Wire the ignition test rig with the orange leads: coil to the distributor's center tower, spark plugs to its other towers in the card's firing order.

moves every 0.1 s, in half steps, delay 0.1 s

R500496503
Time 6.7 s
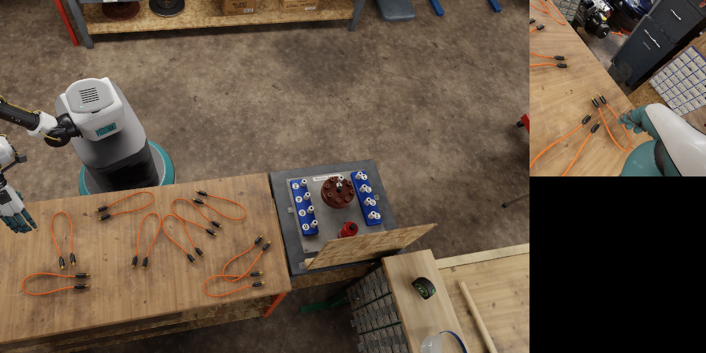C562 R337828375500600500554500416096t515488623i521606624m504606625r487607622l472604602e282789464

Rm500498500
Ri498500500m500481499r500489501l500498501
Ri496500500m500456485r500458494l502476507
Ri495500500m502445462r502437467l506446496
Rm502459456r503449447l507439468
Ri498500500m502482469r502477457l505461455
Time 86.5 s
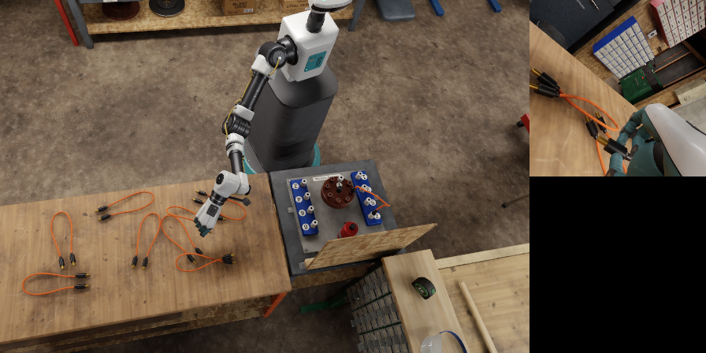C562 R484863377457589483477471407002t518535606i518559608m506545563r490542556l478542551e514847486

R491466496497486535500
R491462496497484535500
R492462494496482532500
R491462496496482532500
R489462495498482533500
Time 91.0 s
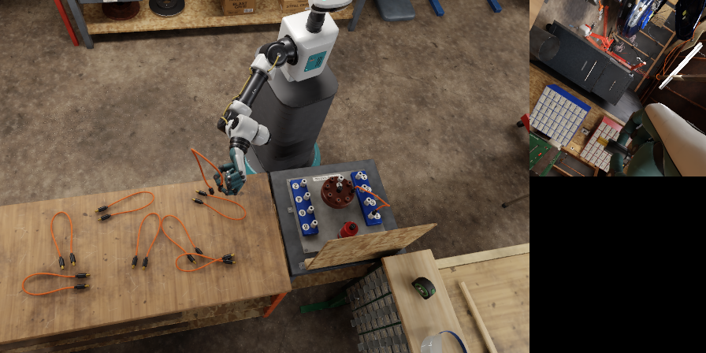C562 R501779384426515435566504425002t518535606i518560608m506545562r490543556l478542551e511831478

R568434560500502500500
R563436566
R558440570500502497500
R543450566499502494500
R529464556499502492500
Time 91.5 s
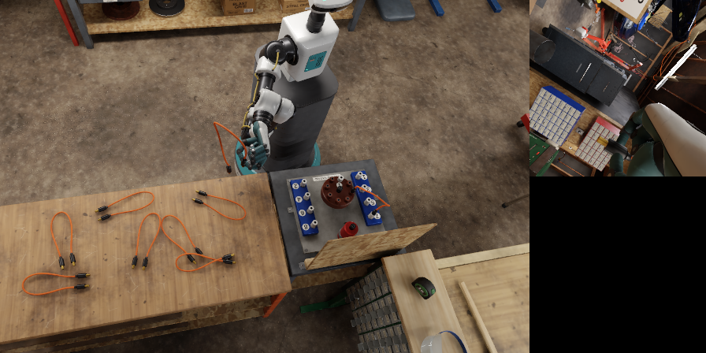C562 R517764400425515435566504425002t518535606i518560608m506545562r490543556l478542551e534826469

R514480535t502526482i508468470
hold
hold
hold
hold
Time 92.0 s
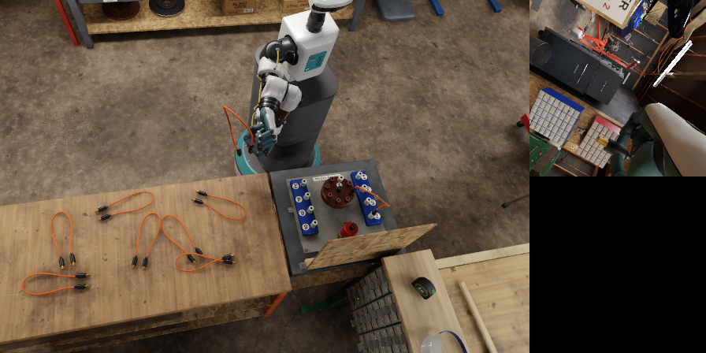C562 R521760407425518436565501424002t518535606i518560608m506545562r490543556l478542551e540823467

hold
hold
hold
hold
hold
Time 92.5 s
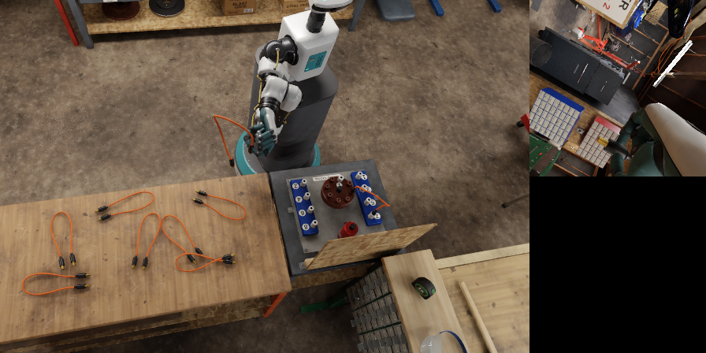C562 R521759407425518436565501424002t518535606i518560608m506545562r490543556l478542551e540823467

hold
hold
hold
B499502503
B495508512
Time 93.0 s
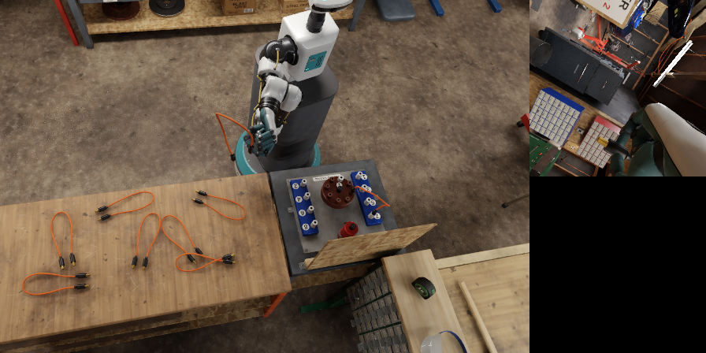C562 R521759407425518436565501424002t517535606i518560608m506545562r490543556l478542551e540823467

B489517524
B482526536
B477534547
B472540557
B469544563
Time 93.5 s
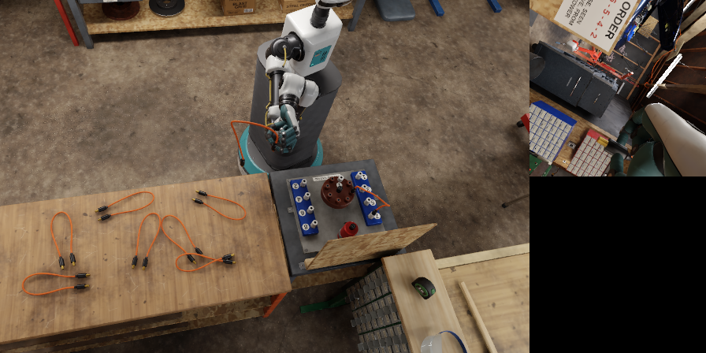C562 R544760412432518429573501431002t517535606i518560608m506545562r490543556l478542551e559823473

B467547567
B466548568
Rt503526483i508468469 B466546568
B468543564
B471541559
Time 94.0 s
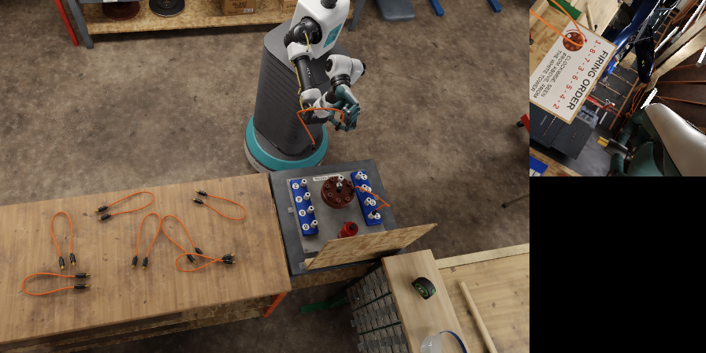C562 R598759435452518414587501451002t517535606i518560608m506545562r490543556l478542551e595823497

B476535549
B481528540
B487519528
B493511515
hold
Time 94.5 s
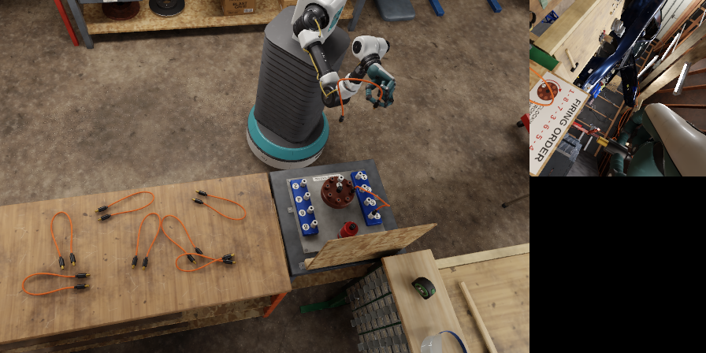C562 R631759458467518407594501466002t517535606i518560608m506545562r490543556l478542551e617823518

hold
hold
hold
hold
hold
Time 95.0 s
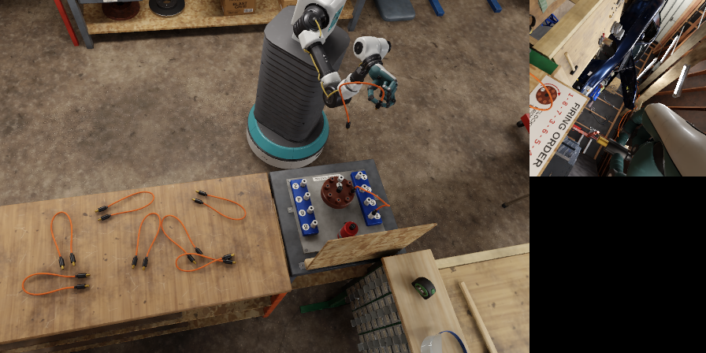C562 R632760457468518407595501467002t517535606i518560608m506545562r490543556l478542551e619823519

hold
hold
hold
hold
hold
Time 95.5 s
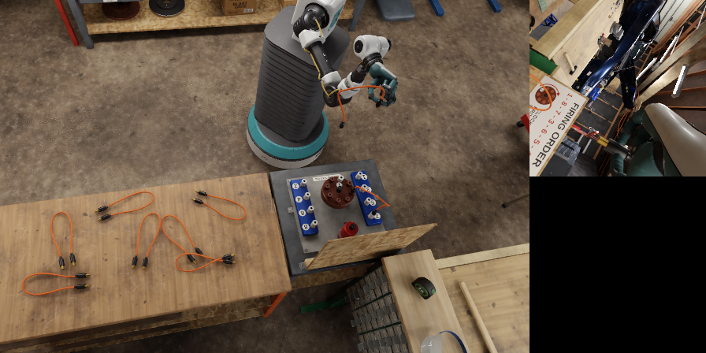C562 R632760458468518407595501467002t517535606i518560608m506545562r490543556l478542551e619823520

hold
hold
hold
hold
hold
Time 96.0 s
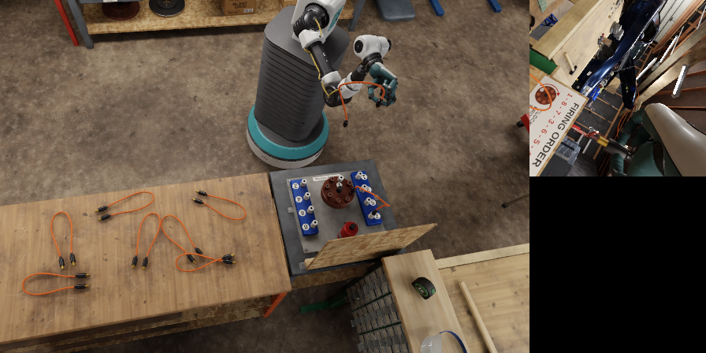C562 R632759458468518407595501467002t517535606i518560608m506545562r490543556l478542551e619823520

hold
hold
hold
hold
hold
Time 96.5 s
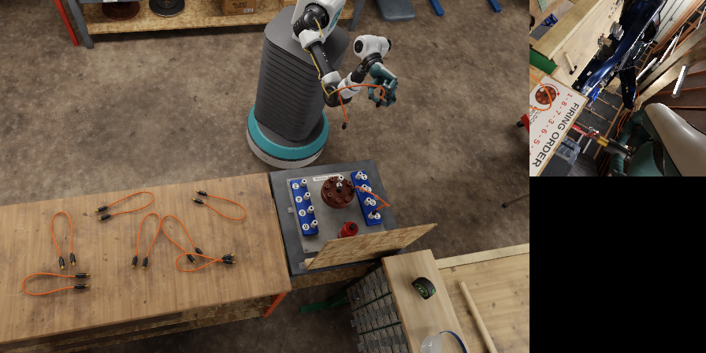C562 R632760458468518407595501467002t517535606i518560608m506545562r490543556l478542551e619823520

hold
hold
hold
Rt503526484i508468468
hold
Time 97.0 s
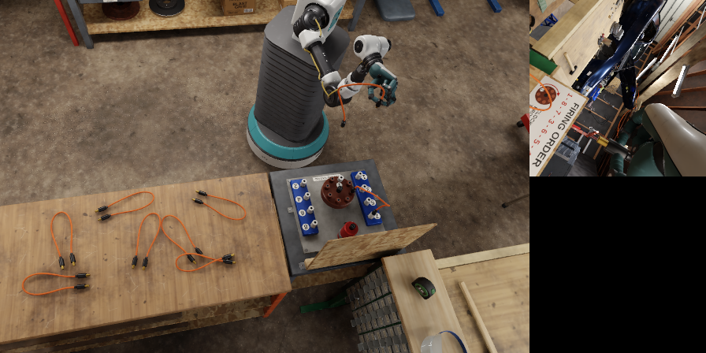C562 R632760458468518407595501467002t517535606i518560608m506545562r490543556l478542551e619823520

hold
hold
hold
hold
hold
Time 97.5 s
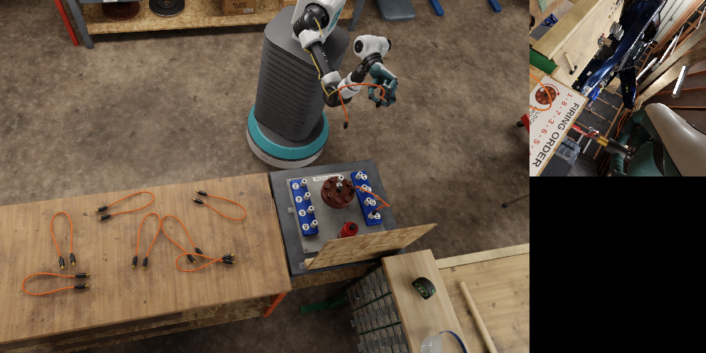C562 R632760458468518407595501467002t518535606i518560608m506545562r490543556l478542551e619823520

hold
hold
hold
hold
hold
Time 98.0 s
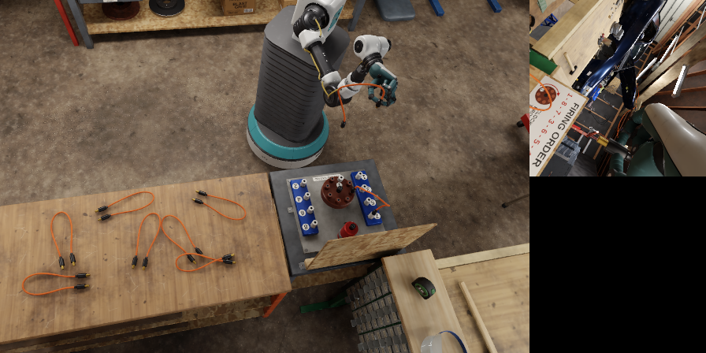C562 R632760458468518407595501467002t518535606i518560608m506545562r490543556l478542551e619823520

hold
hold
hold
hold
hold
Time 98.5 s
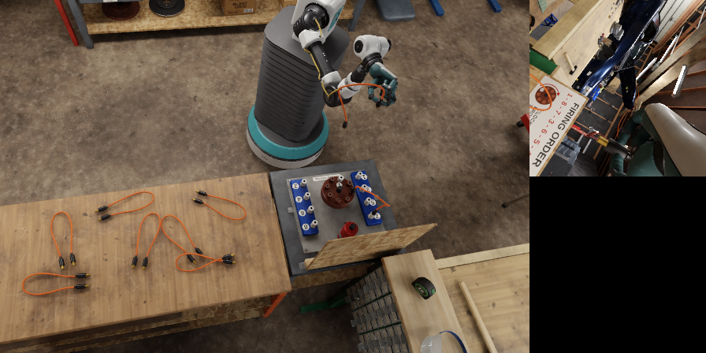C562 R632760458468518407595501467002t518535606i518560608m506545562r490543556l478542551e619823520

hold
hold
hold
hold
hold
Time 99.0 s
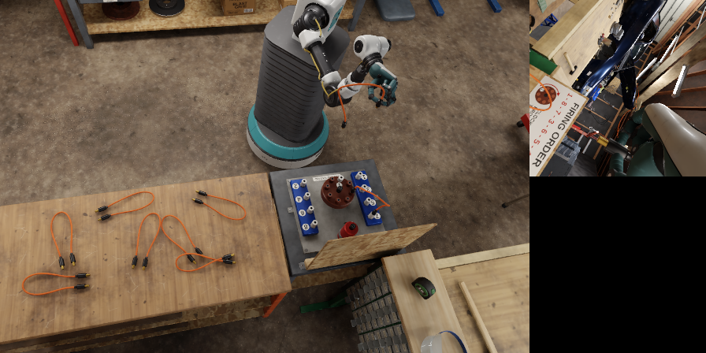C562 R632760458468518407595501467002t518535606i518560608m506545562r490543556l478542551e619823520

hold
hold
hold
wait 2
R502512504
R506532502498500499500
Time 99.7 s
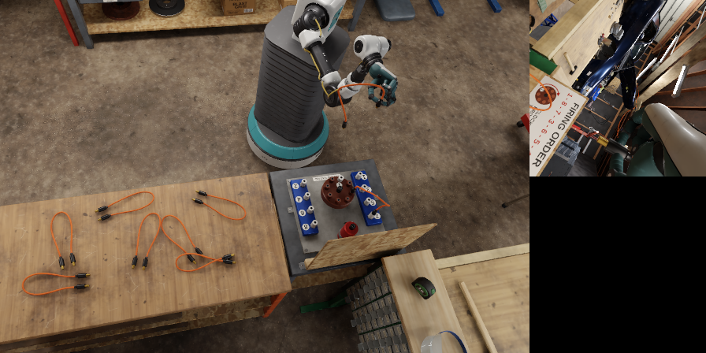C562 R633761458468518407595501467002t518535606i518560608m506545562r490543556l478542551e618824520

R508552499
R510562497500500497500
R508566499500500497500
R510566500
R510568500500500497500
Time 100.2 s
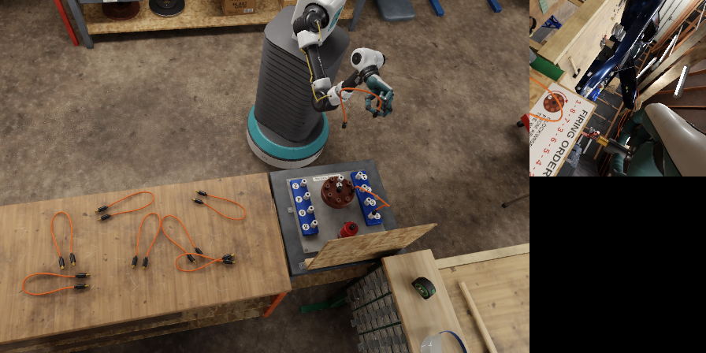C562 R635777457468518407594499467002t518535606i518560608m506545562r490543556l478542551e606839521

R511568498
R511566498498500499500
R511566498497500498500
R511566498
R511568498500500497500
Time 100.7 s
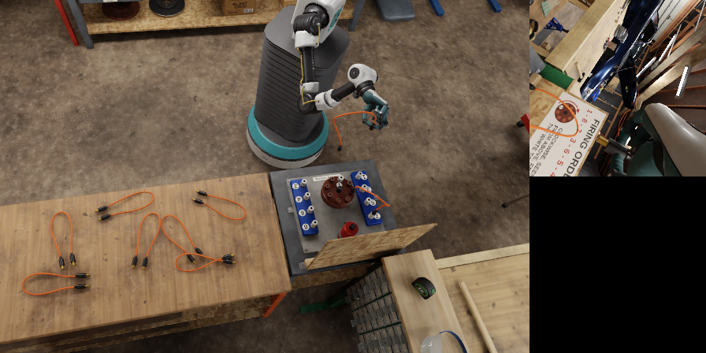C562 R637794456468517407594497467002t518535606i518560608m506545562r490543556l478542551e595849525

R511568498500500497500
R511568498
R511566498500500497500
R511568498
R510568497498500499500
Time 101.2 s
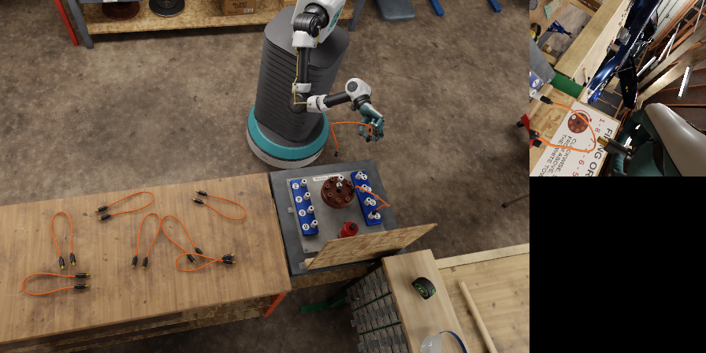C562 R640812455469518407594494467002t518535606i518560608m506545562r490543556l478542551e586858532

R508568499498500499500
R504568501
R502570504
R500570503t503525485i509468467
R502568501
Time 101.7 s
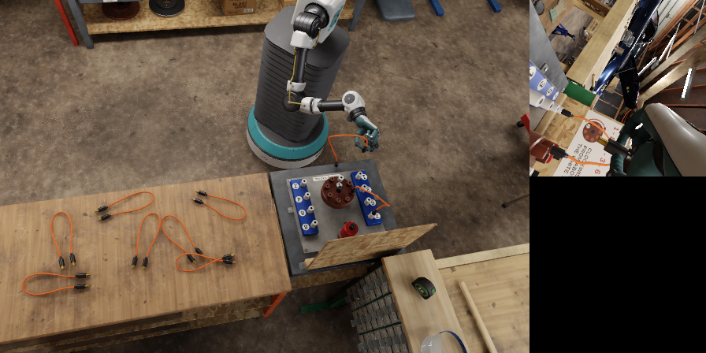C562 R642831454469517407594493467002t518535606i518560608m506545562r490543556l478542551e580865540

R502564497
R505558486
R515540456498500499500
R524522423497500500500
R531508404
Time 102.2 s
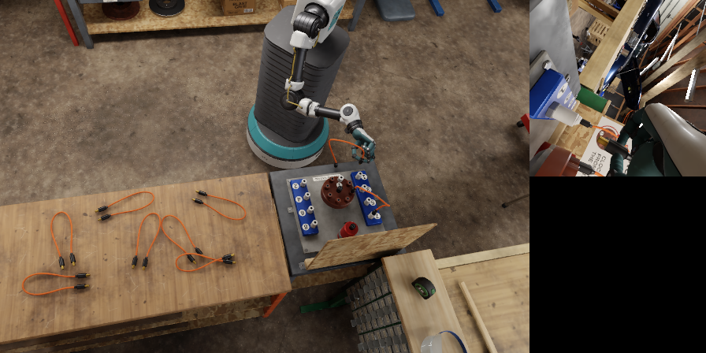C562 R644846447468517407594493467002t518535606i518560607m506545562r490543556l478542551e579869545

R531506404
R523510428501498498500
R512516457
R505516484
R500514497
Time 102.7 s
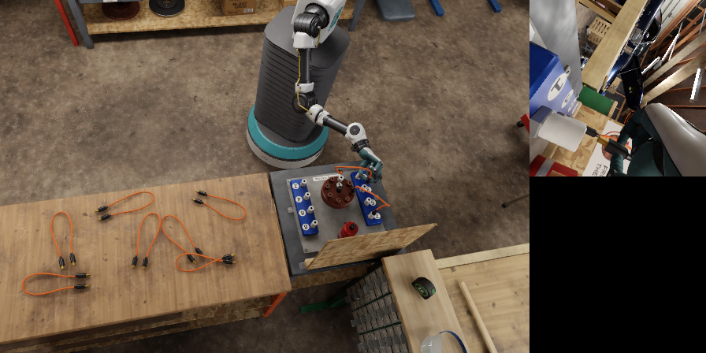C562 R650851428469517407594493467002t518535606i518560607m506545562r490543556l478542551e591863538

R500508503
hold
hold
hold
hold
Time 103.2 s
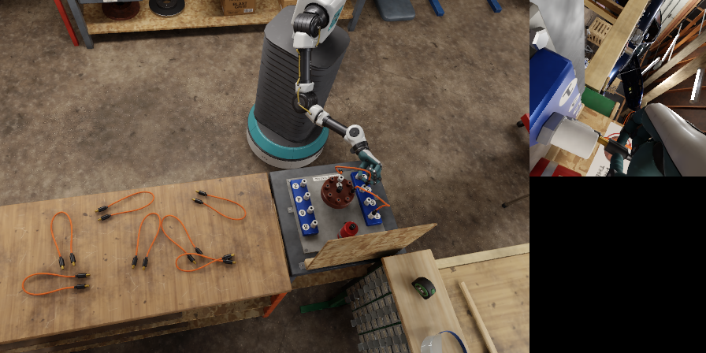C562 R650853428469517406594493468002t518535606i518560607m506545562r490543556l478542551e592863538

hold
R498498503500500503500
R498502503501500506500
R499506502502500507500
R500506503
R500506503500502503500
R499508504
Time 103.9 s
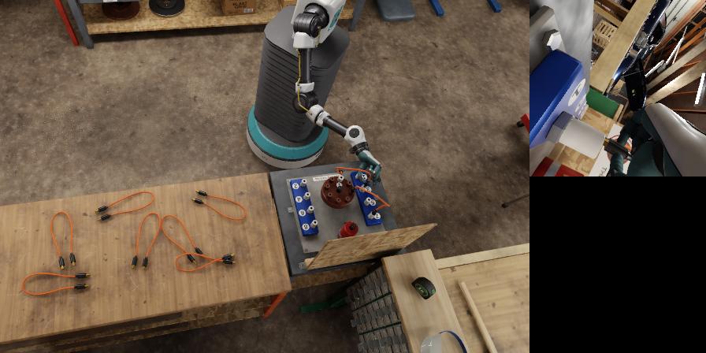C562 R650855428468517407594497467002t518535606i518560607m506545562r490543556l478542551e593864539

R499506504
R500506503
R500504503
hold
hold
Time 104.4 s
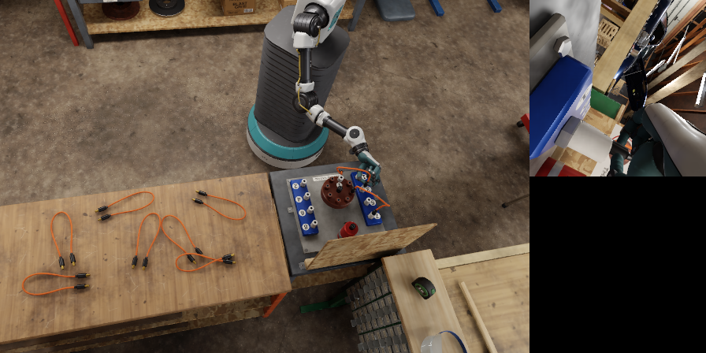C562 R650856428468517407594497467002t517535606i518560607m506545562r490543556l478542551e593864539

hold
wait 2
R499508502
R497514500
R497518500503500500500
R497518500
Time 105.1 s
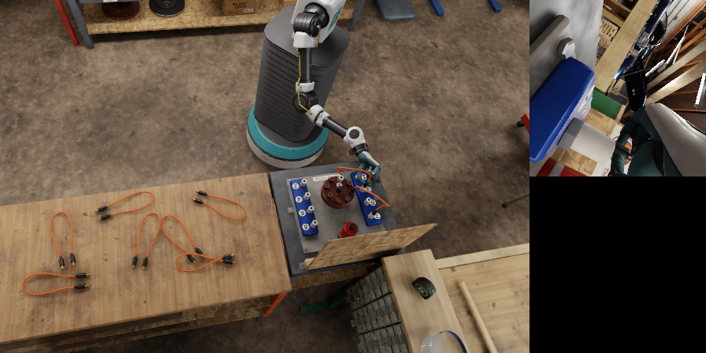C562 R650858428468517407594497467002t516536606i518560607m506545562r490543556l478542551e593864539

R497514500
hold
hold
hold
R496520502
R495528504504502501500
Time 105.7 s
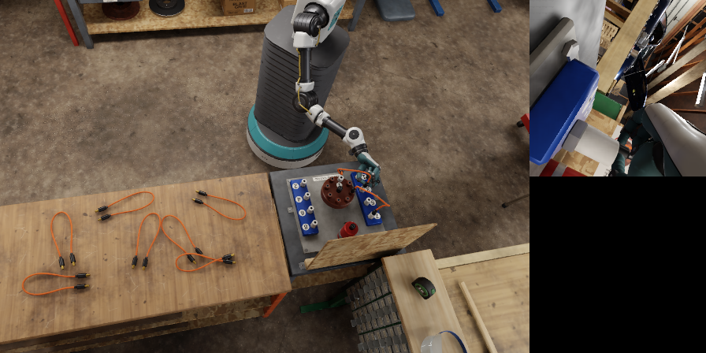C562 R650858428468517407594496467002t516536605i518561607m506545562r490543556l478542551e593864539

R495532504t505524487
R496534502t508527479i508467475
R494532501
R494530501505500504500
hold
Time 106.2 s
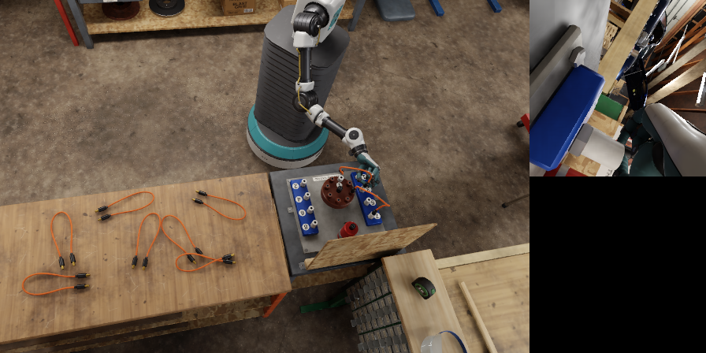C562 R650859428468518407594496467001t512538604i518562608m506545562r490543556l478542551e593864539

hold
hold
hold
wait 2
R497512500502502501500
R499502502502500501500
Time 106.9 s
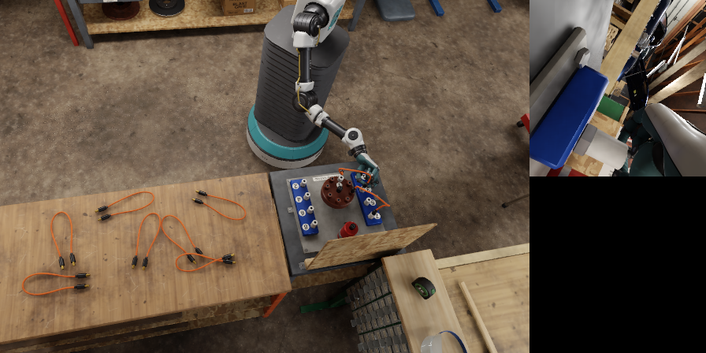C562 R649860428469519407594497467001t512538605i518562608m506545562r490543556l478542551e592864539

R499490504500500500500
R499482504497500500500
R499480504
hold
hold
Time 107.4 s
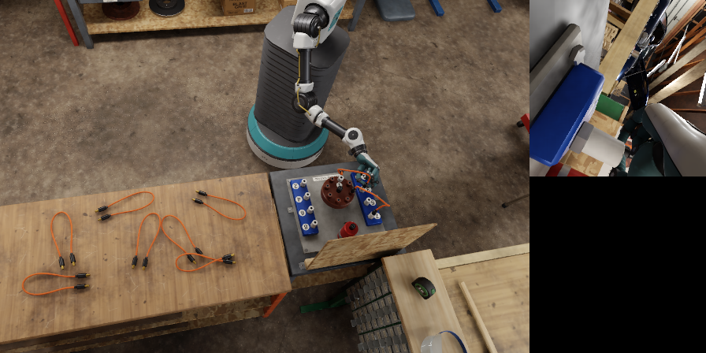C562 R649859428468519407594496467001t516538605i518562608m506545562r490543556l478542551e592864539

R501484506
hold
R501488506t502515491i503480490
R500494503t499500500i500499500
R499496502t499498500i499502500
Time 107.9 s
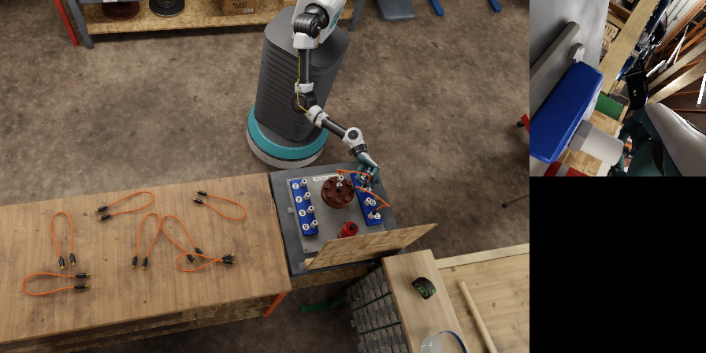C562 R649859428468518407594496467001t517537606i519561608m506545562r490543556l478542551e591864540

R500498500503500500500t499497499i499505499
R504500505t499491500i499509499m500499503r500499502l500499501
R507500515t500489500i499508499m500499506r500497503l501498505
R509494529i499503500r500498506l500499504
R511488540t501498500i500499500m500500506r500499504l501498504
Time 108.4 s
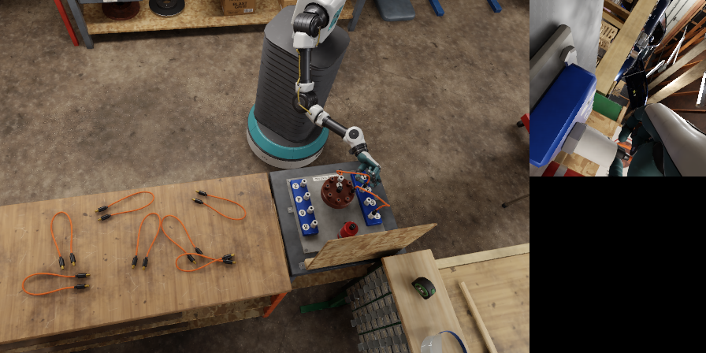C562 R650858429469519407595496468015t516527606i517570608m506544565r490542558l478540552e592864540

R513482544i500498500m500500506l500499504
R514478545r500500502l501499504
R511482535r500500502
R504490518m500500501r500500502
Rr500500502
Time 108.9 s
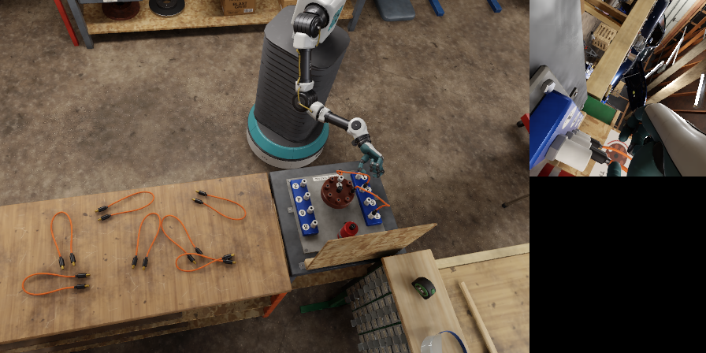C562 R654855439469519407595496468016t517525606i517569608m506544573r490540563l479539559e593868544

Rr500500502
Rr500500502
hold
hold
R500496530504500495500
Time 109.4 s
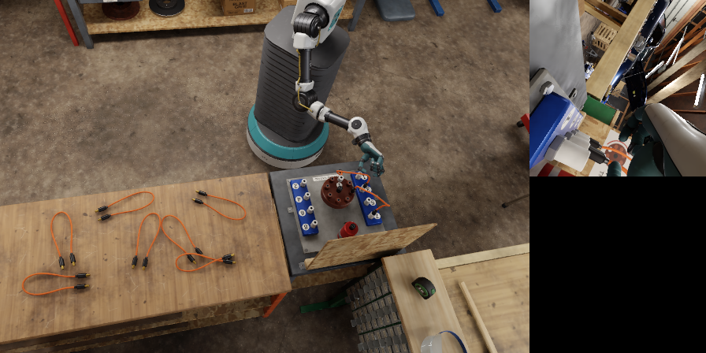C562 R654855439469519407594497467016t517526606i517569608m506544574r490540566l479539559e593868544

R502500561510498490500
R506502591518496486500
R508504605522496484500
R510506611526496482500
R513508611529494481500
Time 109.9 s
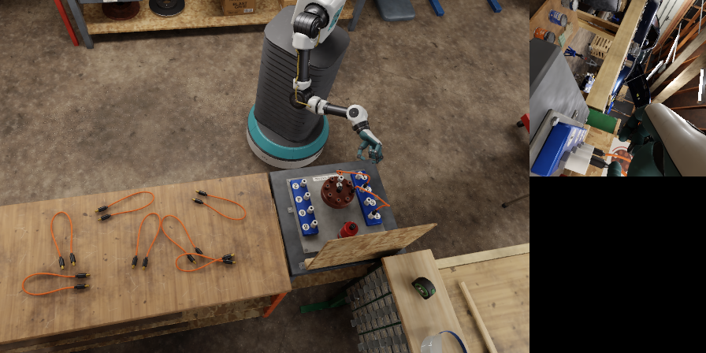C562 R655857458474534410595490469016t517526606i517569608m506544574r490540566l479539559e591873553

R516508611531492481500
R519508610531490481500
R521508610534486480500
R525510608536482482500
R531512604539478481500
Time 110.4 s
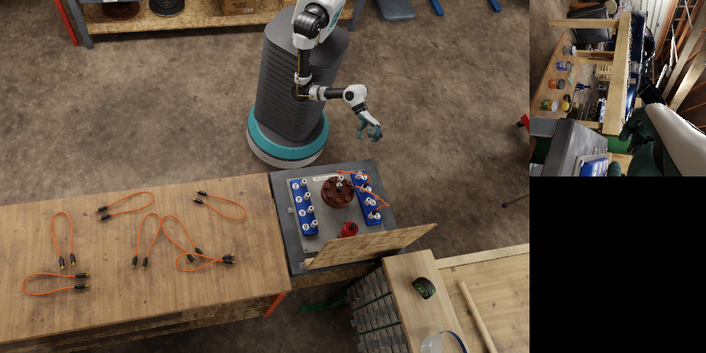C562 R661861489493564423595481476016t517526606i517569608m506544574r490540566l479539559e595880573

R532514598540476482500
R529512578536476484500
R524510555529480487500
R514506528518488493500
hold
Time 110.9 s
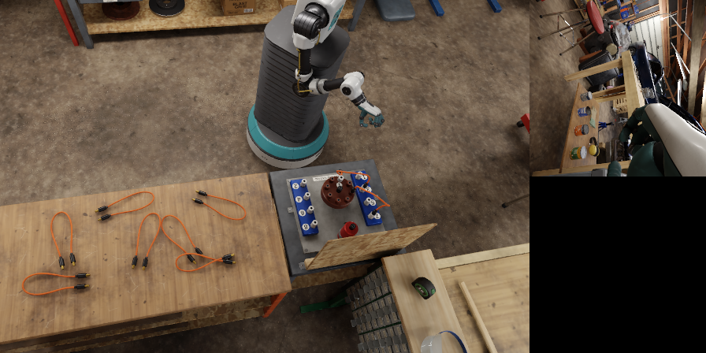C562 R668865507513581443596475486016t517526606i517569608m506544574r490540566l479539559e596881578

hold
hold
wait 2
R503498500
hold
hold
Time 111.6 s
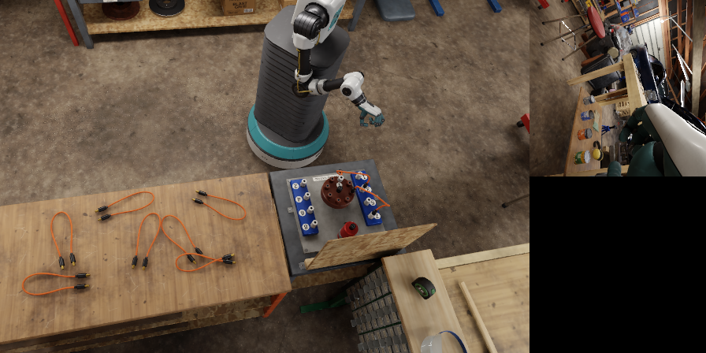C562 R669865507514582444596475487016t517526606i517569608m506544574r490540566l479539559e596881577

hold
hold
B499496500
B499488500
B498479500
R495500496 B497471500
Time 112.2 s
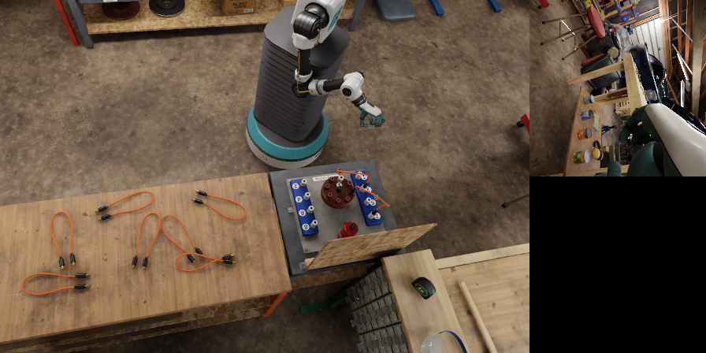C562 R668865506513582444596475487016t517526606i517569608m506544574r490540566l479539559e594881575

B495464500
B495458500
B494454500
B494451501
B494450501
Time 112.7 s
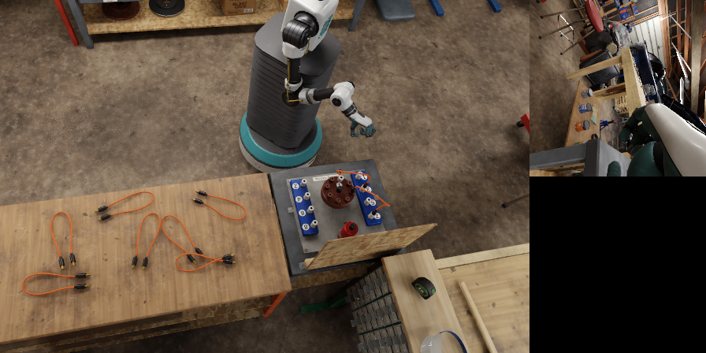C562 R654865490514582444596475487016t517526606i517569608m506544574r490540566l479539559e581881560

B494450500
R500496503 B494452500
B495455500
B495459500
B496466500
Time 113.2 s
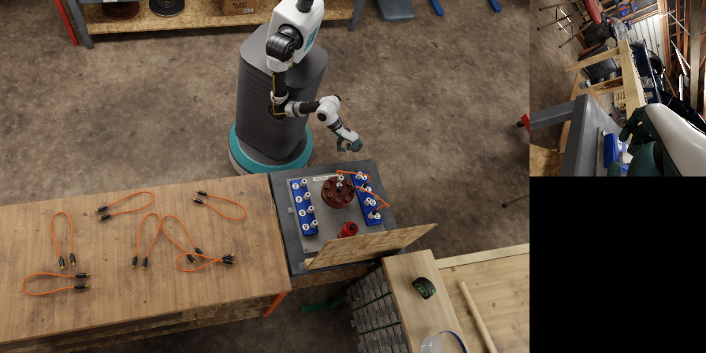C562 R635865468514582444596475487016t517526606i517569608m506544574r490540566l479539559e561881537

B497473500
B498481500
B498489500
hold
hold
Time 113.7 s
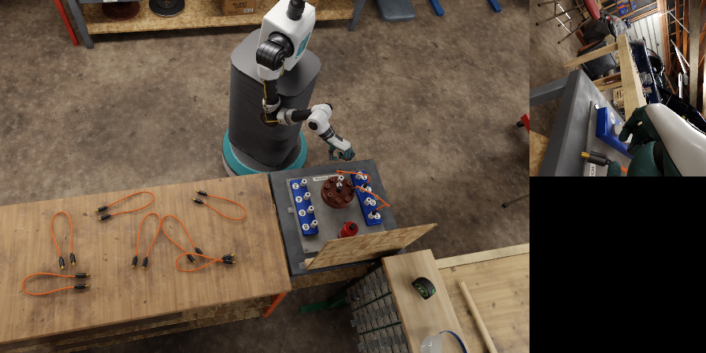C562 R628865460514582444596475487016t517526606i517569608m506544574r490540566l479539559e556881531

hold
hold
hold
hold
hold
